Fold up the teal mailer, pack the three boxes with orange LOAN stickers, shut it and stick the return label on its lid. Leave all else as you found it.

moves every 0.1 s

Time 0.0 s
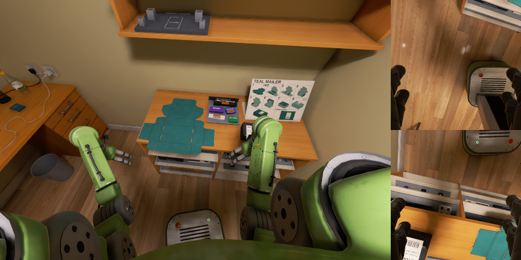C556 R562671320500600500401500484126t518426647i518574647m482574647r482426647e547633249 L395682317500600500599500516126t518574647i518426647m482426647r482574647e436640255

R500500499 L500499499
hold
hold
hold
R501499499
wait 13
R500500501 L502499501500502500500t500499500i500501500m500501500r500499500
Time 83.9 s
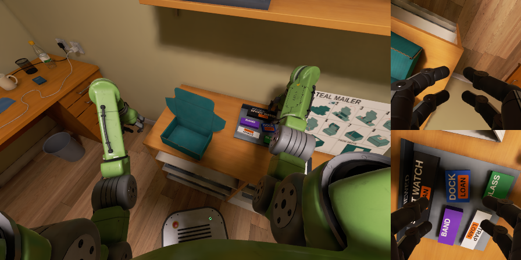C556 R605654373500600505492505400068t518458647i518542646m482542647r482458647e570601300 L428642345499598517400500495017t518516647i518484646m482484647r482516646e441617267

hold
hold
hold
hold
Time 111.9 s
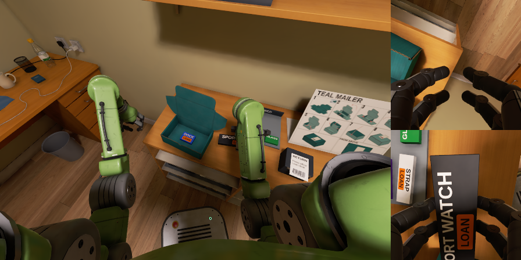C556 R553651330522597512476517404044t518471646i518531646m482531646r482471646e547623253 L429640346499598517400500495017t518516647i518484646m482484647r482516646e443615268

R446503483501505507500
R445503505498506507500
R445504522496506507500
R446504530496505507500
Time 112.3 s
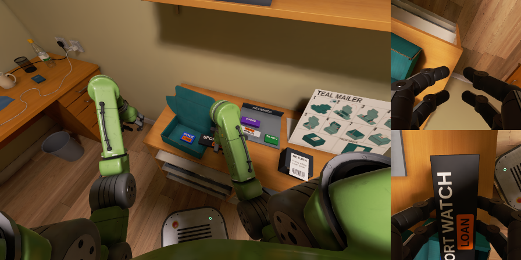C556 R529653331514599509467514407044t518471646i518531646m482531646r482471646e544622259 L429640346499598518400500495017t518516647i518484646m482484647r482516646e443615268

R446503532497505507500
R446502532497506507500e477490543 Le500501500
R447502532497506507500e475487543
R447502532497505507500e475487542
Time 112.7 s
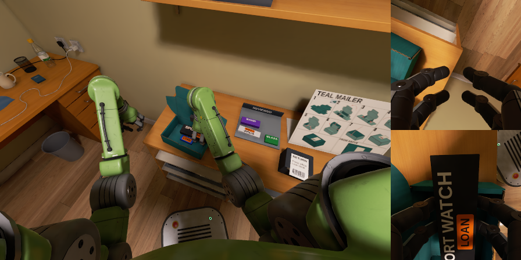C556 R508655342507600503459506409044t518471646i518531646m482531646r482471646e534618277 L429640345499598518400500495017t518516647i518484646m482484647r482516646e443615268

R455502527498504507500e478488535
R475500514e489493518
Re497499504
R500499499501500501500
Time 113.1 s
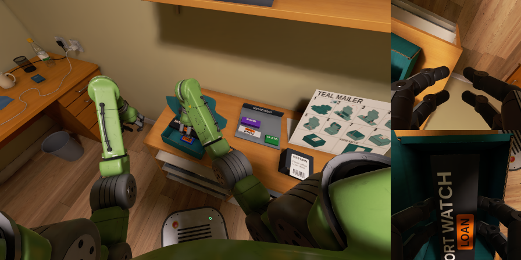C556 R493655351501600500455500411044t518471646i518531646m482531646r482471646e528614285 L429641345499598517400500495017t518516647i518484646m482484647r482516646e444615267

hold
hold
hold
R501500499
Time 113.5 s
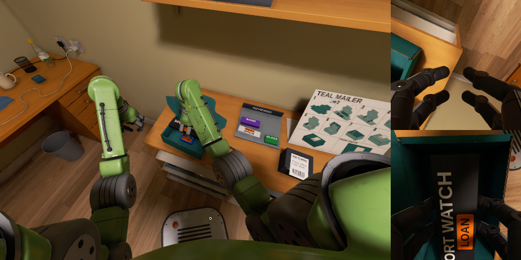C556 R493655351500600500455500411044t518471646i518531646m482531646r482471646e528615286 L429640345499598518400500495017t518516647i518484646m482484647r482516646e443615268

R502500499
R502500499
hold
hold
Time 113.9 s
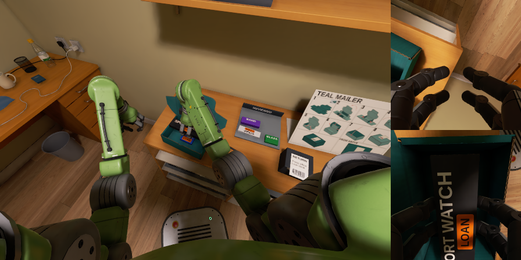C556 R493656351500600500455500411044t518471646i518531646m482531646r482471646e528615286 L429641345499598517400500495017t518516647i518484646m482484647r482516646e443615268

hold
R499511499500501500500
R499522499
R499527500
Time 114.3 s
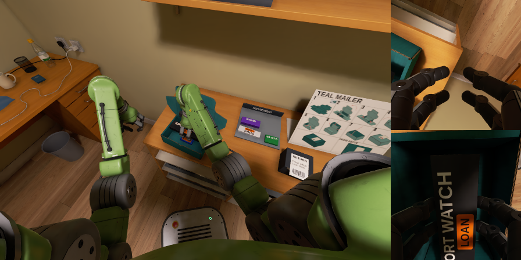C556 R493662351501600500454500411044t518471646i518531646m482531646r482471646e528618285 L429641345499598517400500495017t518516647i518484646m482484647r482516646e443615268

R500527500
R501526499
R501522499501501501500
R500517499
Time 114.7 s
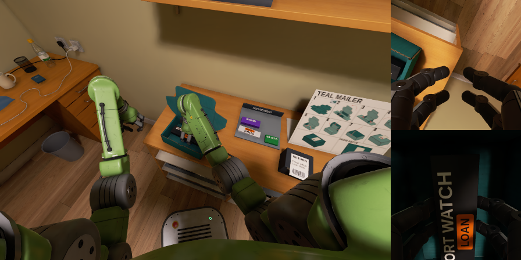C556 R493674351500600500453500412044t518471646i518531646m482531646r482471646e529624284 L429641345499598517400500495017t518516647i518484646m482484647r482516646e443615268

R500512499
R500506499
R501501499
hold
hold
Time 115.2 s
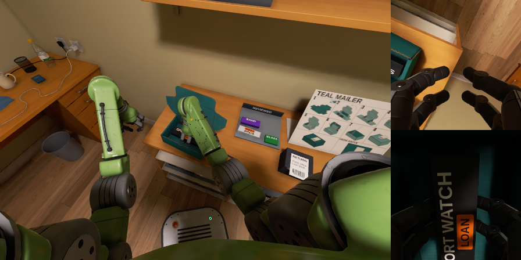C556 R493676352500600500453500412044t518471646i518531646m482531646r482471646e529626284 L429641345499598518400500495017t518516647i518484646m482484647r482516646e443615268

Rt500508498i500487497m500487497r500513497
Rt500503499i500496499m500495499r500505499
Rt500499500i500501500m500501500r500499500
Rt500499500i500501500m500501500r500499500
Rt500498500i500502500m500502500r500498500
Rt500498500i500502500m500502500r500498500
Rt500494500i500506500m500505500r500493500
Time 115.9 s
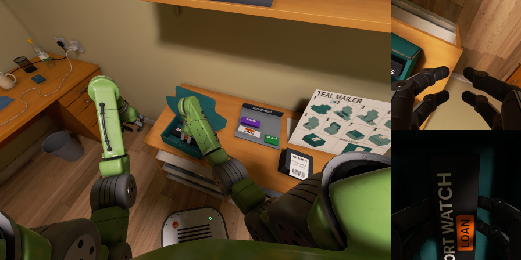C556 R493676351500600500453500412050t518468646i518534646m482534646r482468647e529626284 L429641345499598517400500495017t518516647i518484646m482484647r482516646e443615268

Rt500494500m500505500
Ri500503500m500503500
hold
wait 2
R500497499
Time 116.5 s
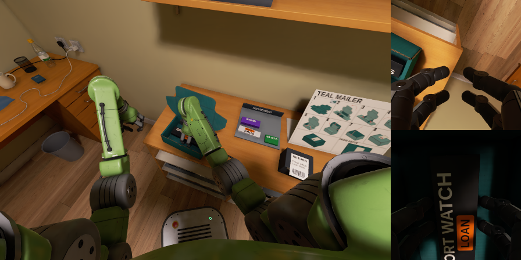C556 R493676351500600500453500412060t518462646i518538646m482538646r482462647e529626284 L429641345499598517400500495017t518516647i518484646m482484647r482516646e443615268

R500482499
R501466499
R503458497
R508460493500500499500
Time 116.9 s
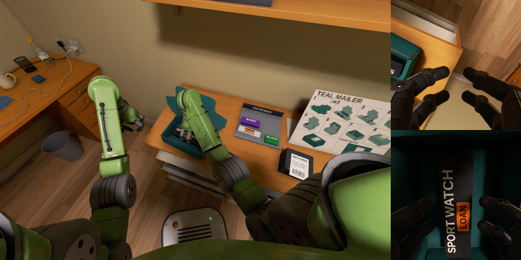C556 R493664351500600501453501412060t518462646i518538646m482538646r482462647e529621284 L429641345499598517400500495017t518516647i518484646m482484647r482516646e443615268

R524472482501500497500
R542486471502500495500
R551493465503500494500
R553495464503500493500e524505459
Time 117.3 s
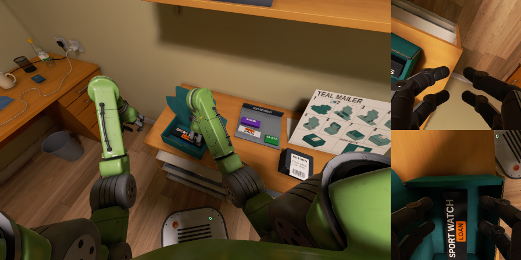C556 R508656341505600505453507412060t518462646i518538646m482538646r482462647e537618271 L429641345499598517400500495017t518516647i518484646m482484647r482516646e443615268

R553497465502500493500e522508459
R553498467502500493500e520506460
R555498476501500493500e515503467
R558499488500500492500e509503479
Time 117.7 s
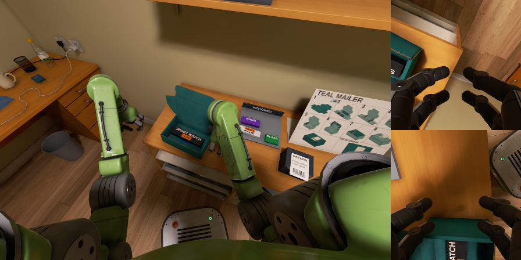C556 R532653329513599509454514412060t518462646i518538646m482538646r482462647e546620255 L429639346499598517400500495017t518516647i518484646m482484647r482516646e443614268

R556500508499501492500e502501502
R553501526497501492500e499498523
R551501536496500496500
R551501538497499501500
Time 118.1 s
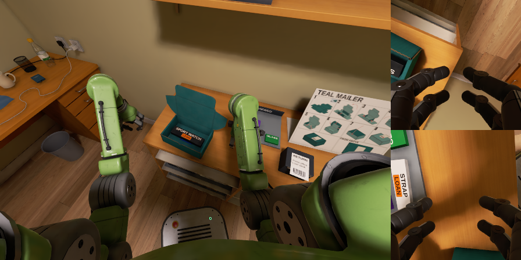C556 R555653338521598506455515412060t518462646i518538646m482538646r482462647e547619262 L429639346499598518400500495017t518516647i518484646m482484647r482516646e443614269

R551501538498498506500
R552501538498497510500
R552500539498497513500
R548500537498498513500
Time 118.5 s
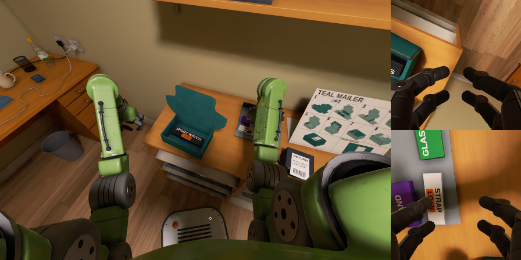C556 R576653355507600501457504410060t518462646i518538646m482538646r482462647e555615282 L429639345499598518400500495017t518516647i518484646m482484647r482516646e443614268

R531499523499498508500
R511499507501499502500
R501498499
hold
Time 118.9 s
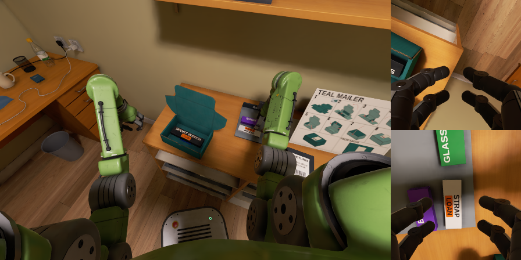C556 R583653360500600500458500409060t518462646i518538646m482538646r482462647e560612289 L429639345499598517400500495017t518516647i518484646m482484647r482516646e443614267

hold
hold
R499515499t500494500i500506500m500506500r500494500
R499529498
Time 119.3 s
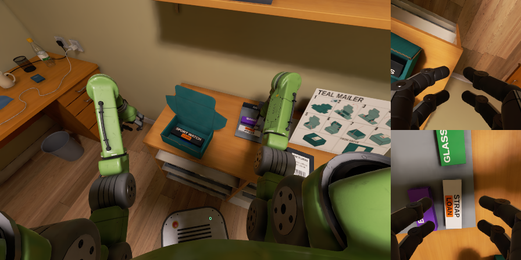C556 R583656360500600500458500409061t518461646i518539646m482538646r482461647e560614289 L429639345499598517400500495017t518516647i518484646m482484647r482516646e443614268

R499532497
R499530497
R499527497
R499523498
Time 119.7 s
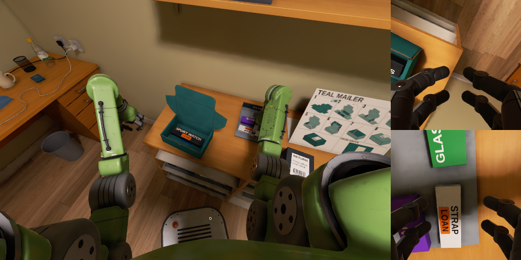C556 R583669360500600500458500409071t518456646i518544646m482543646r482456647e560622288 L429639345499598517400500495017t518516647i518484646m482484647r482516646e443614268

R499519499
R500516499
R500508499
hold
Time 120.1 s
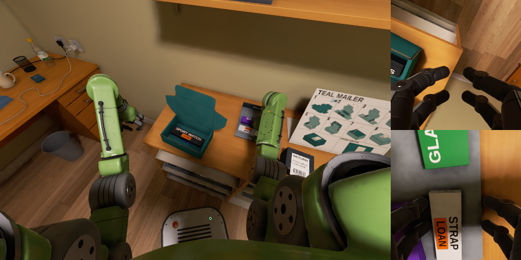C556 R583676360500600500458500409071t518456646i518544646m482543646r482456646e559625287 L429639345499598517400500495017t518516647i518484646m482484647r482516646e443614268

R500499499
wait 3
R499499499
R499498498
hold
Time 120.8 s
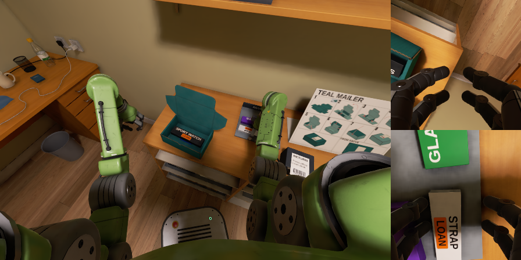C556 R583676359500600500458500409071t518456646i518544646m482543646r482456647e559625286 L429639345499598517400500495017t518516647i518484646m482484647r482516646e443614268

R500499499
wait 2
Rt500505500i500495500m500495500r500505500
hold
Rt500505500i500495500m500495500r500505500
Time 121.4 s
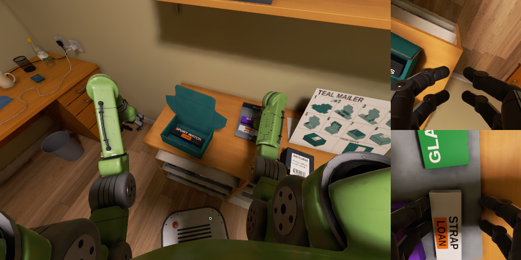C556 R583676360500600500458500409063t518460646i518540646m482540646r482460647e559625287 L429639345499598517400500495017t518516647i518484646m482484647r482516646e443614268

Rt500505500i500495500m500495500r500505500
Rt500505500i500495500m500495500r500505500
Rt500505500i500495500m500495500r500505500
Rt500505500i500495500m500495500r500505500
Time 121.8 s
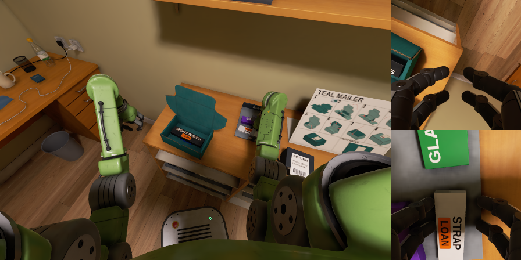C556 R583676360500600500458500409054t518465646i518536646m482535646r482464647e559625287 L429639345499598517400500495017t518516647i518484646m482484647r482516646e443614268

Rt500504500i500495500m500495500r500505500
Rt500504500i500495500m500495500r500505500
Rt500504500i500496500m500495500r500505500
Rt500504500i500496500m500495500r500505500
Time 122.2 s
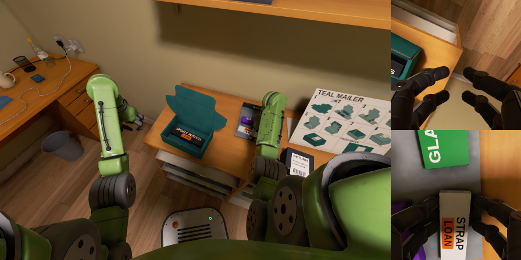C556 R583676360500600500458500409043t518471646i518530646m482529646r482470647e559625287 L429639345499598517400500495017t518516647i518484646m482484647r482516646e443614268

Rt500504500i500496500m500495500r500505500
Rt500504500i500496500m500495500r500505500
Rt500504500i500496500m500495500r500501500
Rt500500501i500499500m500499500r500502499
Rt500503499i500494499m500494498r500507498
Rt500507498i500489497m500489497r500513497
Rt500509497i500486496m500486496r500515496
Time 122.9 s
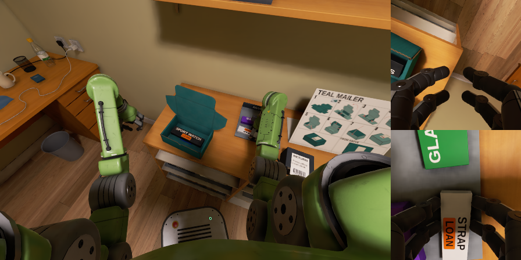C556 R583676360500600500458500409036t518475646i518527646m482525646r482473646e559625287 L429639345499598517400500495017t518516647i518484646m482484647r482516646e443614268

hold
hold
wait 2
R500493499
R500482499
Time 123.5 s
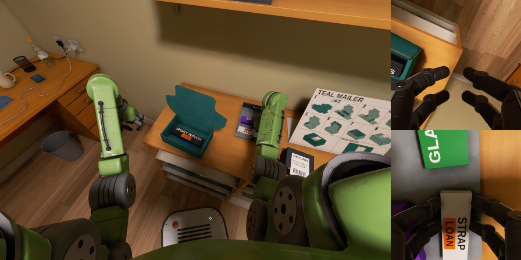C556 R583675360500600500458500409035t518475646i518526646m482525646r482474646e559625287 L429639345499598517400500495017t518516647i518484646m482484647r482516646e443614268

R499470499
R498458498
R489456490500498496500e493477494 Le500501501
R474463478501495491500
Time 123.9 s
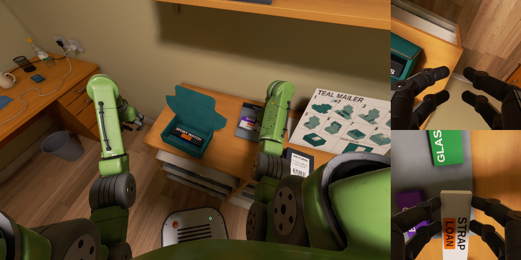C556 R581660358502600501459502409035t518475646i518526646m482525646r482474646e558618286 L429640345499598517400500495017t518516647i518484646m482484647r482516646e443615268

R461475468501493487500
R453486462501492486500
R451492460502493489500e479509456
R451496459502496494500
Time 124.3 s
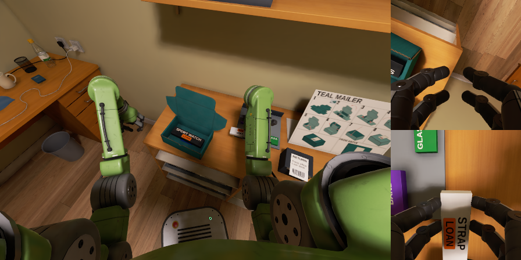C556 R563653343521598506470512405035t518475646i518526646m482525646r482474646e548620267 L429640345499598517400500495017t518516647i518484646m482484647r482516646e443616268

R452498459503499499500
R452499461503501504500
R449502471502503508500
R445503490500505509500
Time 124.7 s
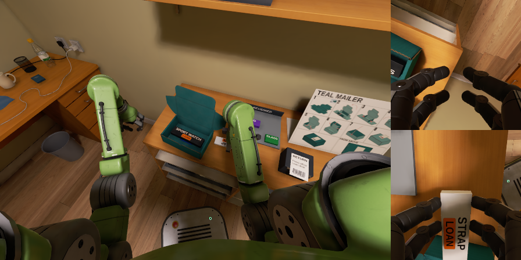C556 R542652328518598511469517406035t518475646i518526646m482525646r482474646e547622252 L429640346499598517400500495017t518516647i518484646m482484647r482516646e443615269

R443504509497505508500
R445504524496505507500
R446503532496505507500
R447503533497505507500e477492545
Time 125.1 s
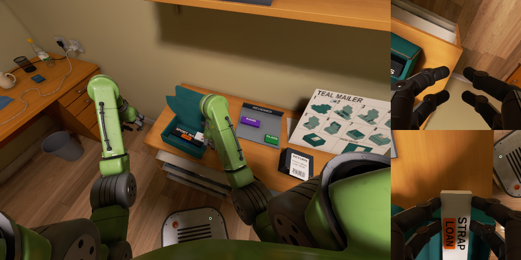C556 R521653334510599506462510408035t518475646i518526646m482525646r482474646e540620267 L429640346499598517400500495017t518516647i518484646m482484647r482516646e443615269

R447503533497505507500e476488543
R448503532497505507500e475486542
R459501525498504506500e480488531 Le500501501
R480499512
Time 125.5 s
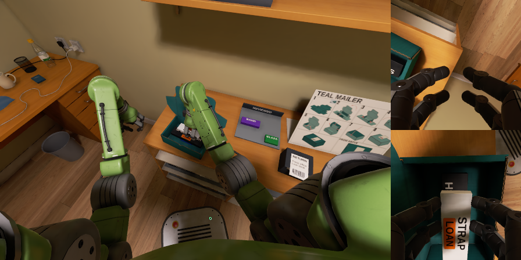C556 R496656349502600499454500411035t518475646i518526646m482525646r482474646e530615283 L429641345499598518400500495017t518516647i518484646m482484647r482516646e443616268

hold
hold
hold
hold
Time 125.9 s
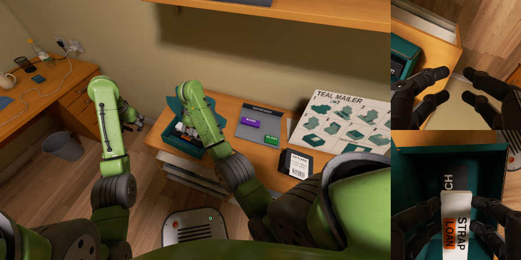C556 R495655349500600500454500411035t518475646i518526646m482525646r482474646e529615284 L429640345499598518400500495017t518516647i518484646m482484647r482516646e443616268

R500501500
R500501500
R501500500
hold
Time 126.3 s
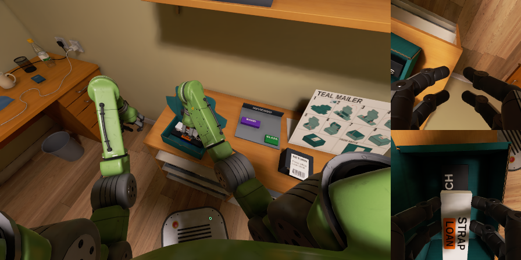C556 R495656350500600500454500411035t518475646i518526646m482525646r482474646e530615284 L429641345499598517400500495017t518516647i518484646m482484647r482516646e443616268

hold
hold
R501512499500498500500
R501524499500496500500
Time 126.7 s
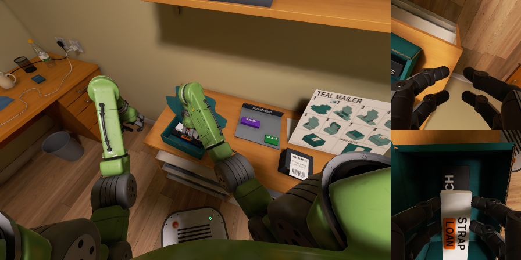C556 R495658350500600500455500411035t518475646i518526646m482525646r482474646e530616284 L429641345499598517400500495017t518516647i518484646m482484647r482516646e443616268

R500527499500497500500
R500524499501498500500
R501519499
R501513499
